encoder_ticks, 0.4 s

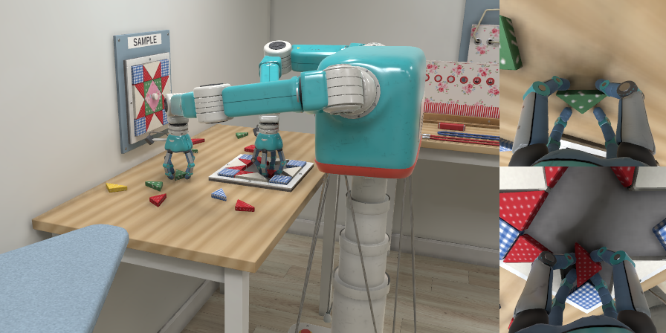R joints 93 20 -94 110 -95 70 109, 304 2 21, -1 -1 -100, -100 2 1, 29, tips 0 -19 121, 23 0 122, 0 24 122, -18 0 122. L joints 81 22 -78 56 -94 79 30, 564 88 13, 0 0 -100, 94 -34 1, 54, tips 0 33 123, 33 0 123, 0 -34 123, -33 0 123. Torso joints 402. Base. Camera -165 1468 535, 32 -89 -31, -94 -34 1
3108,2281,981,3297,966,2845,3293,29,0,-19,121,23,0,122,0,24,122,-18,0,122,2973,2293,1156,2682,977,2948,2387,54,0,33,123,33,0,123,0,-34,123,-33,0,123,402,0,0,2048

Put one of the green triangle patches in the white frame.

3105,2289,983,3304,960,2838,3293,16,0,-18,121,21,1,121,1,21,121,-17,1,121,2974,2295,1156,2685,977,2950,2388,30,0,20,123,21,0,123,0,-21,123,-21,0,123,402,0,0,2048
